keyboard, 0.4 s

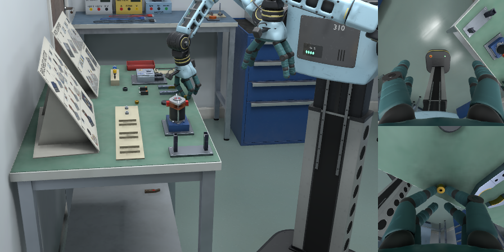R 11 635 1802, 19 96 18, -69 0 73, 13, tips 19 -14 131, 19 15 131, -19 14 131, -19 -14 131. L 228 384 1310, 0 100 0, -80 0 60, 112, tips 19 66 131, 19 -66 131, -19 -66 131, -19 66 131. Base. Camera 657, 1 40 92, 100 -2 0

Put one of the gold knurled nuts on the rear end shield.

R> d1 r11 x13 thumb 0 2 -1 index 0 -3 -1 middle 0 -2 -1 ring 0 2 -1
